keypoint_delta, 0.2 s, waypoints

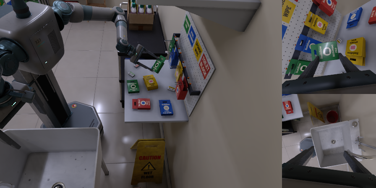R -349 568 287, 0 100 0, -29 0 -96, 128. L 150 832 947, 89 44 -15, -45 75 -49, 83. Base. Camera 974, 5 78 62, 100 -7 0

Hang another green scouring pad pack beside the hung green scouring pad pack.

R500500500501501499501500499 L509499628559435530485393447 B500500500
